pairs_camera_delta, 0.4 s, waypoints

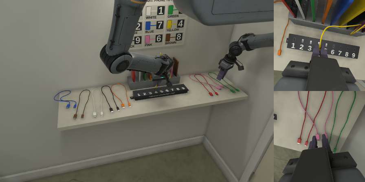R 534 -88 1326, -15 74 65, 75 -34 56, 20. L 115 -48 1227, -14 45 88, 96 -15 23, 7. Base. Camera 1514, 1 -83 -56

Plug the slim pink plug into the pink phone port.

R: position x=+21 y=+3 z=+15 rotation rx=-6.9 ry=+6.1 rz=-5.7 | L: position x=+0 y=-1 z=+0 rotation rx=+0.0 ry=+0.1 rz=+0.0 grip=-7
